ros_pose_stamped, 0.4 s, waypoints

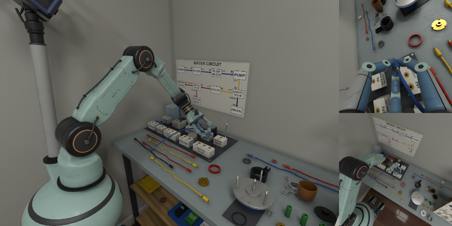R 537 -141 126, 5 -75 -66, -50 56 -66, 7, tips 0 -12 146, 11 7 147, -8 5 146. Base. Camera -147 -632 590, 61 70 -38, 74 -67 -5
pose: {position: {x: 0.5368, y: -0.1410, z: 0.1259}, orientation: {x: 0.246, y: -0.878, z: 0.402, w: 0.085}}
gripper: {position: 0.0071}
thumb: {thumb_x: 0.0000, thumb_y: -0.0118, thumb_z: 0.1462}
index: {index_x: 0.0111, index_y: 0.0069, index_z: 0.1466}
middle: {middle_x: -0.0084, middle_y: 0.0049, middle_z: 0.1459}
base: {forward: 0.0000, left: 0.0000, turn_left: 0.000}

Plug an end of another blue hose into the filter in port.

pose: {position: {x: 0.5278, y: -0.1069, z: 0.1452}, orientation: {x: 0.345, y: -0.910, z: 0.147, w: 0.175}}
gripper: {position: 0.0136}
thumb: {thumb_x: 0.0000, thumb_y: 0.0082, thumb_z: 0.1342}
index: {index_x: -0.0149, index_y: -0.0101, index_z: 0.1266}
middle: {middle_x: 0.0166, middle_y: -0.0081, middle_z: 0.1279}
base: {forward: 0.0002, left: 0.0001, turn_left: 0.000}
